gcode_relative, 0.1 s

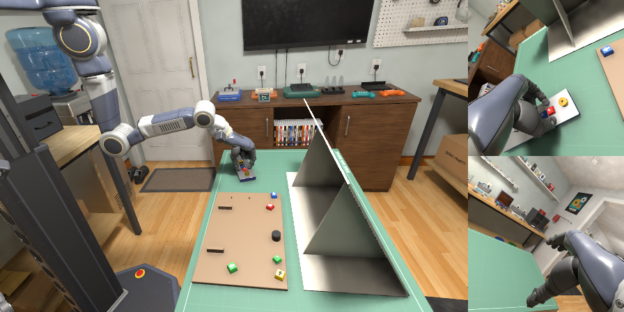R 485 -237 250, 64 -5 -77, 76 -6 64, 96, tips 15 -12 123, 21 106 124, 4 106 125, -13 107 122, -28 104 102. L 443 394 32, 0 0 -100, -78 -63 0, 14, tips 15 -26 124, 15 -65 125, 7 -45 65, -10 -42 58, -22 -41 52. Base. Camera 734 -234 471, -40 77 -49, 90 43 -7

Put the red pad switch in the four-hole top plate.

T2 G91 G1 X-0.1 Y0.8 Z3.2 A0.0 B0.0 C0.0 S5.8
T2 M100 (thumb) 0.0 -7.4 -1.0
T2 M100 (index) 1.3 6.2 -1.2
T2 M100 (little) 0.0 0.0 -1.0
